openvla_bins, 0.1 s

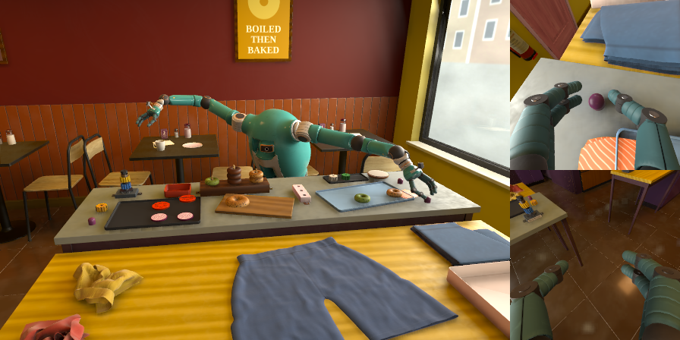R -713 -294 2172, -43 76 -48, -85 -17 50, 79, tips 0 -48 146, 12 47 147, -12 48 147. L 787 107 1540, 47 81 -35, -87 37 -31, 38, tips 0 28 146, 12 -27 147, -12 -27 147. Base. Camera 1514, 0 -94 -33

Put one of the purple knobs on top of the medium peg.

128 128 128 128 128 128 160 128 128 128 128 128 128 128 128 128 128 132 129 128 128 128 78 128 128 128 128 128 128 128 128 128 128 128 128
